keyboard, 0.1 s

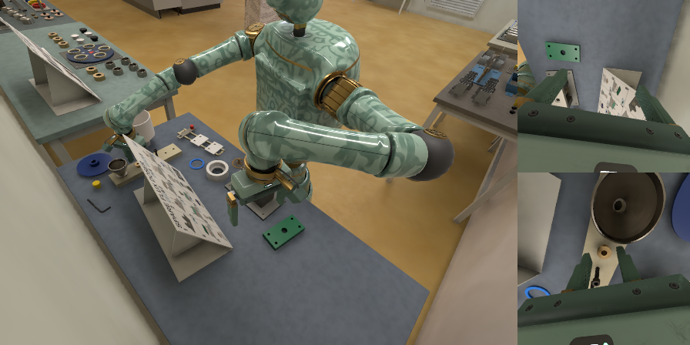R -442 735 728, 1 100 0, -97 1 23, 40. L 32 463 325, 0 100 -1, -86 0 -51, 110. Base. Camera 792, 5 73 69, 100 -7 0

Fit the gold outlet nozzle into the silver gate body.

R> d1 f3
